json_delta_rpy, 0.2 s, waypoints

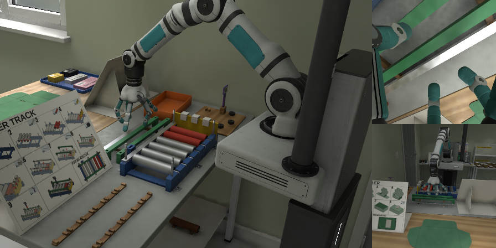R 675 -17 98, 0 0 -100, 98 18 0, 75, tips 0 -53 146, 113 -37 129, 25 34 147, -25 34 147, -113 -36 129. Base. Camera -289 1046 756, 51 -75 -42, -81 -58 7

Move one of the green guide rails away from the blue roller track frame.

{"arm": {"position": {"x": 0.1, "y": 0.2, "z": 0.1}, "grip": 0.35, "thumb": {"thumb_x": 0.0, "thumb_y": 11.0, "thumb_z": 0.0}, "index": {"index_x": -0.5, "index_y": 0.3, "index_z": 0.4}, "middle": {"middle_x": -7.0, "middle_y": -9.0, "middle_z": 0.0}, "ring": {"ring_x": 7.0, "ring_y": -10.0, "ring_z": 0.0}, "little": {"little_x": 0.7, "little_y": 0.2, "little_z": 0.4}}}
